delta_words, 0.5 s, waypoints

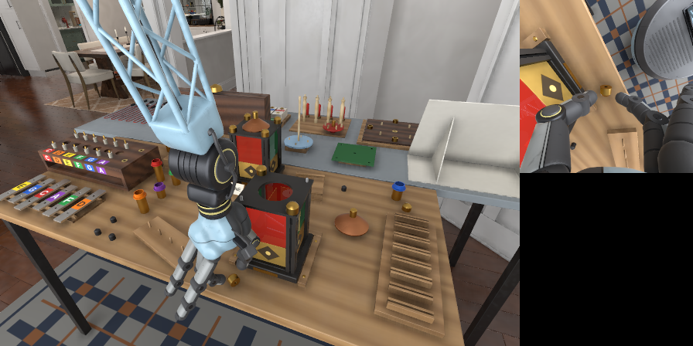R -84 488 401, 5 100 6, -80 7 -60, 31, tips 0 -28 176, 30 124 157, 0 26 178, -30 122 159. Base. Camera 541, -2 53 85, 100 4 0

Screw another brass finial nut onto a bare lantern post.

R down 30 away 2 open 1t500500500i500501500m500501500r500503497 B500500500
